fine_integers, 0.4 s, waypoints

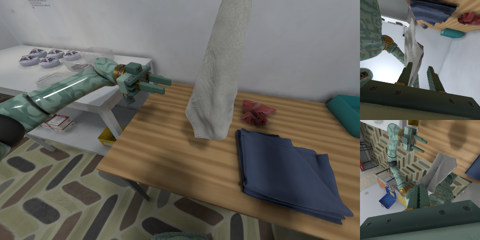R 462 -84 1304, -23 53 -81, 18 -80 -57, 3. L 517 48 1060, -35 -94 -4, 94 -35 0, 38. Base. Head 0 47. Camera 200 0 1252, 68 0 -73, 0 -100 0
46234,-8385,130377,-25172,-3304,2273,332,51671,4767,106036,14978,10400,-14466,3791,0,0,0,13,8189

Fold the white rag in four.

46229,-8382,130383,-25171,-3308,2273,583,51668,4770,106039,14978,10399,-14466,3791,-2,-2,-3,9,8189
